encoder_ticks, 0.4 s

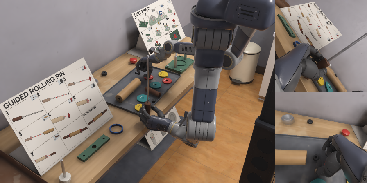R joints 0 23 -1 56 18 -38 10, 606 -133 38, 8 40 -91, 98 -20 0, 19, tips 17 23 106, 17 71 107, 6 44 74, -10 40 66, -22 39 59. L joints -59 -8 1 44 67 84 55, 385 102 74, 89 -45 11, -44 -89 -11, 20, tips 15 -28 124, 21 -64 126, 4 -63 125, -13 -61 122, -28 -60 109. Torso joints 748. Base. Camera -273 969 904, 52 -64 -57, -77 -64 0
2050,2305,2034,2681,2258,1621,2164,19,17,23,106,17,71,107,6,44,74,-10,40,66,-22,39,59,1380,1962,2057,2551,2812,3008,2672,20,15,-28,124,21,-64,126,4,-63,125,-13,-61,122,-28,-60,109,748,0,0,2048

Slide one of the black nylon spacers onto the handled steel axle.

2029,2330,2028,2576,2273,1705,2157,20,17,23,106,17,71,108,6,43,74,-10,41,66,-21,39,59,1381,1995,2058,2484,2804,3027,2710,6,16,-60,111,20,-46,120,4,-58,124,-12,-53,119,-28,-59,109,748,0,0,2048
